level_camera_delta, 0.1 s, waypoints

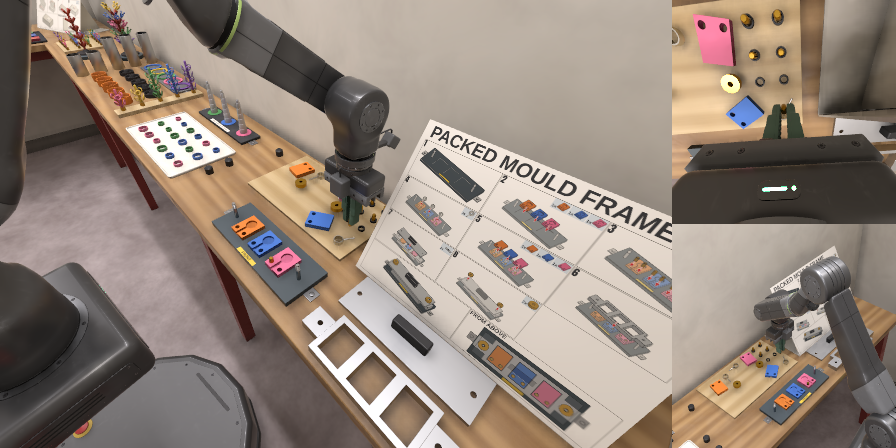R 39 417 454, 1 100 0, 68 0 -74, 8. Camera 482, 1 69 72, 100 -2 0

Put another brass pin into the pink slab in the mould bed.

R458495468500500501492
